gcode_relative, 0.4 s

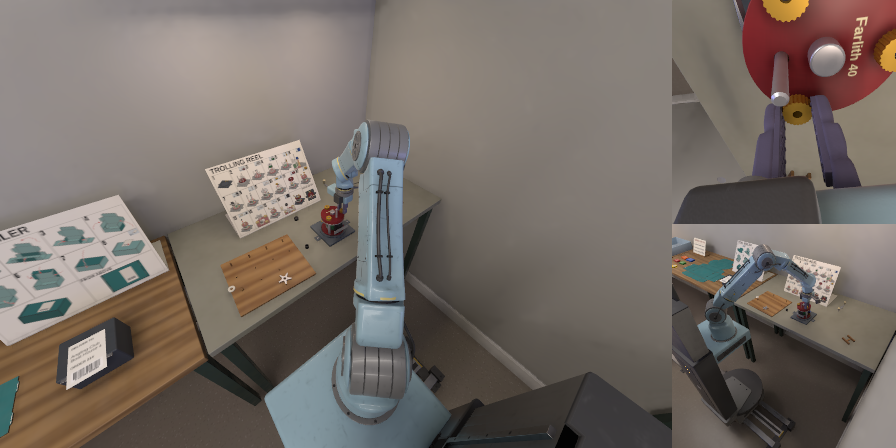R 530 -310 918, 0 0 -100, 100 10 0, 19. Base. Camera 4 135 1512, 57 -44 -70, -61 -79 0

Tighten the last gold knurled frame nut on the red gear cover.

G91 G1 X2.2 Y6.6 Z-0.1 A0.1 B0.0 C-48.4 S9.4
